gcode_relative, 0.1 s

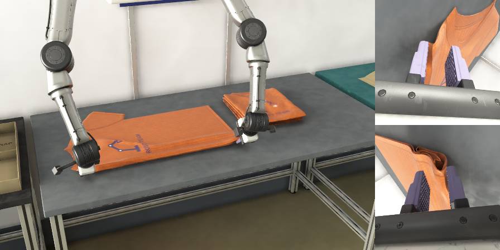R -205 -316 837, 70 1 -71, -71 -1 -70, 28. L -217 310 837, 69 1 -72, 72 2 69, 28. Base. Camera -1640 406 1718, 84 -29 -46, -33 -94 -1

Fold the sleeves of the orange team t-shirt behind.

T1 G91 G1 X-3.7 Y0.1 Z4.9 A-0.2 B0.2 C0.0 S27.9
T2 G91 G1 X-3.1 Y0.1 Z5.4
